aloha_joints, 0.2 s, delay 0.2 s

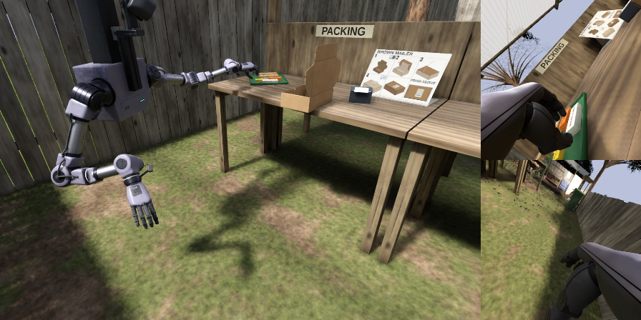R joints -21 26 129 -8 -81 59, 359 -408 648, 7 1 -100, 74 -68 5, 96, tips 15 -12 123, 26 105 124, 5 106 125, -16 106 122, -40 102 103. L joints 34 68 50 41 -30 -7, 471 929 931, 31 56 -77, -75 -35 -56, 30, tips 15 -24 125, 22 -69 125, 5 -69 125, -11 -40 66, -27 -38 59. Torso joints 232. Base. Camera 948 -1089 1332, -25 84 -48, 96 27 -3
[0.591, 1.184, 0.874, 0.714, -0.517, -0.130, 0.32, 0.015, -0.024, 0.125, 0.022, -0.069, 0.125, 0.005, -0.069, 0.125, -0.011, -0.040, 0.066, -0.027, -0.038, 0.059, -0.373, 0.451, 2.255, -0.134, -1.405, 1.021, 1.00, 0.015, -0.012, 0.123, 0.026, 0.105, 0.124, 0.005, 0.106, 0.125, -0.016, 0.106, 0.122, -0.040, 0.102, 0.103, 0.232, 0.000, 0.000, 0.000]

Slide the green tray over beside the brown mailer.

[0.599, 1.177, 0.873, 0.705, -0.520, -0.129, 0.32, 0.015, -0.024, 0.124, 0.023, -0.069, 0.125, 0.005, -0.069, 0.125, -0.011, -0.040, 0.065, -0.027, -0.038, 0.059, -0.365, 0.457, 2.250, -0.129, -1.407, 1.022, 1.00, 0.015, -0.012, 0.123, 0.026, 0.105, 0.124, 0.005, 0.106, 0.125, -0.016, 0.106, 0.122, -0.040, 0.102, 0.103, 0.232, -0.060, 0.043, -0.019]
